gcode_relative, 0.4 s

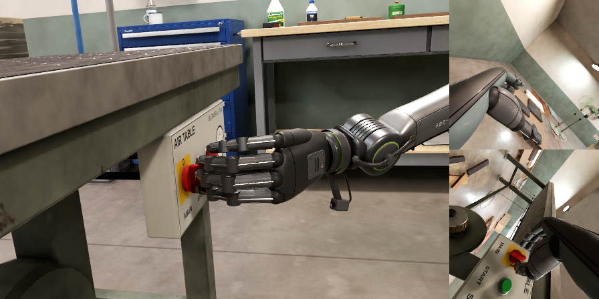R 582 -782 677, 71 -71 0, 71 71 0, 39, tips 18 26 148, 25 83 149, 5 84 149, -15 83 145, -33 85 130. L 539 452 759, 99 -8 -8, -9 -99 -8, 114, tips 18 13 147, 25 -124 148, 5 -124 149, -15 -125 145, -33 -123 122. Camera 855 -293 864, -50 -83 -25, -85 53 -6

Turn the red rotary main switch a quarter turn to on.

T1 G91 G1 X5.5 Y-5.1 Z0.7 A0.0 B0.0 C0.0 S27.2
T1 M100 (thumb) 0.2 4.6 0.1
T1 M100 (index) 0.0 -5.5 -0.1
T1 M100 (middle) 0.0 -5.2 0.0
T1 M100 (ring) 0.0 -6.5 0.0
T1 M100 (little) -0.1 -6.4 0.0
T2 G91 G1 X-0.1 Y0.1 Z0.0
